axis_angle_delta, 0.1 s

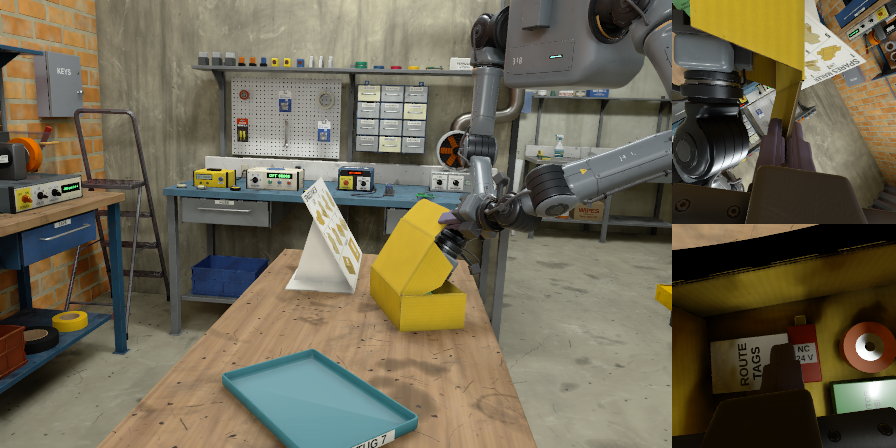R 400 7 53, 54 -10 -83, -17 -99 0, 0. L 377 84 250, 12 -96 -26, 76 -8 65, 6. Base. Camera 1071 1101 482, -38 -90 -20, -93 38 3

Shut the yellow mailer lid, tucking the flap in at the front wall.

right position: -2.2 -3.3 0.1; rotation: 0.13 0.99 -0.01 2.9; gripper: 0.0
left position: 0.0 -0.1 0.0; rotation: -0.59 0.78 -0.19 0.2; gripper: 0.0
base: 0.0 0.0 0.0
